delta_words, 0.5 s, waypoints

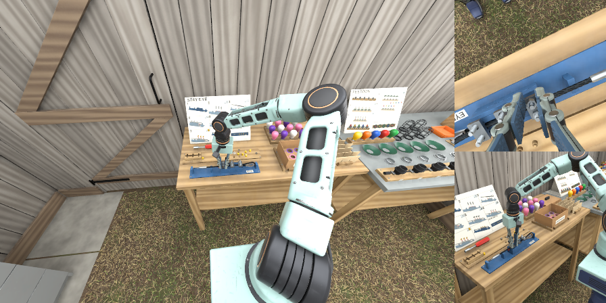R -22 644 510, -1 100 1, -100 -1 8, 18. Base. Camera 725, 0 73 69, 100 0 0

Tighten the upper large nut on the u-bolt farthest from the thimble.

R right 8 away 4 ccw 61 tipright 1
